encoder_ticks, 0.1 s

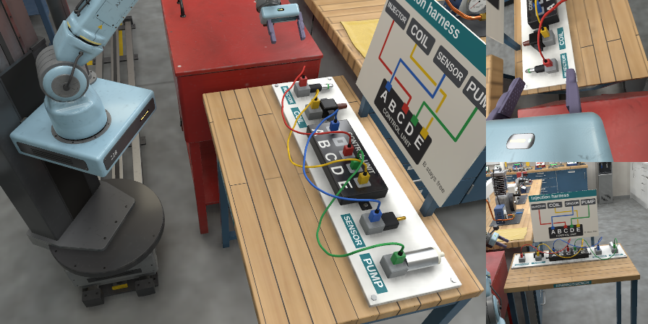R joints -43 41 7 82 -91 105 -84, 542 298 153, 44 -71 -55, -86 -52 -1, 71. Torso joints 430. Base. Camera 785 -686 744, -22 64 -73, 95 33 1
1555,2519,2129,2977,1016,3243,1087,71,430,0,0,2048

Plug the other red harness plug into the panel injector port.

1561,2461,2147,3034,1010,3262,1082,72,430,0,0,2048
